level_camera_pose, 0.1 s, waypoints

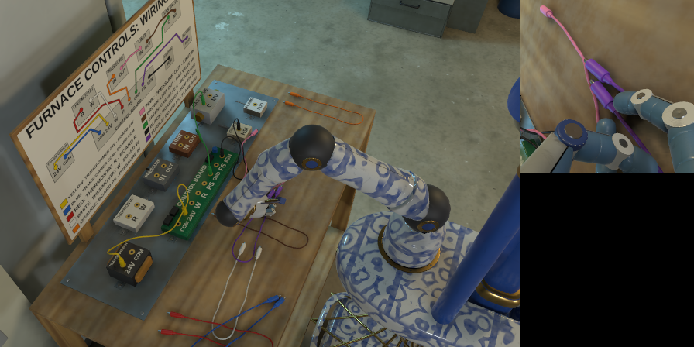R 27 1213 906, 38 64 67, -33 77 -54, 25, tips 0 28 103, 14 7 146, -15 7 147. Base. Camera 2071, 1 77 63, 100 -1 0
R507803477538564567467577446025t500500500i500500500m500500500 B500500500

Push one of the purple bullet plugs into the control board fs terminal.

R508804477540563566468577445034i500502501m500520501
